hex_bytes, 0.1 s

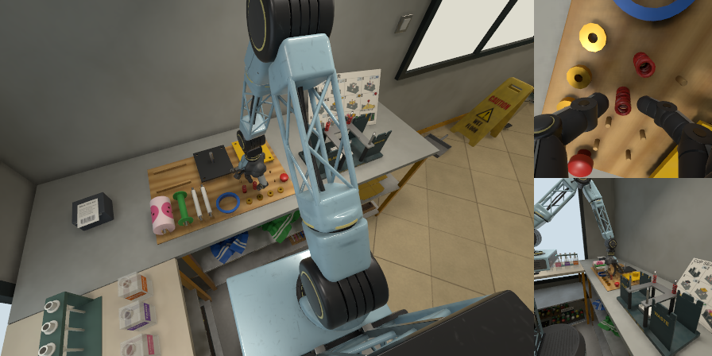R -57 834 598, 0 100 0, -72 0 70, 33, tips 0 -29 175, 30 122 159, 0 27 178, -30 124 157. Base. Head -19 53. Camera 888, 0 80 60, 100 0 0

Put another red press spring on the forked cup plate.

800800800800800800C9A80080F8008008008008007F0800800800800800800800800800
